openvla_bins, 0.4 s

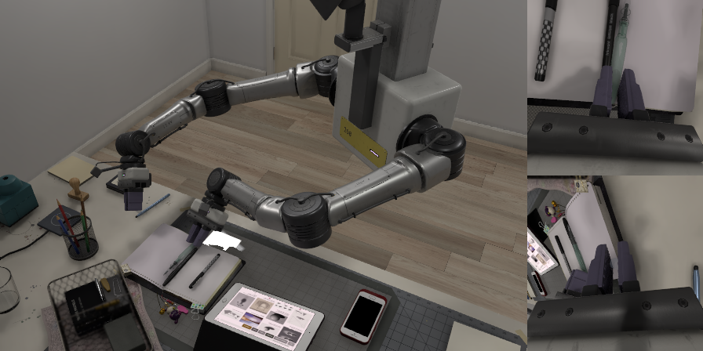R -359 85 1403, 2 100 -7, -63 7 78, 11. L -187 176 1386, -46 89 -3, -86 -43 29, 11. Base. Camera 1037, -1 -79 -62

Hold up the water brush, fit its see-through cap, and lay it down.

128 125 126 128 133 125 0 127 123 125 128 133 132 0 128 128 128
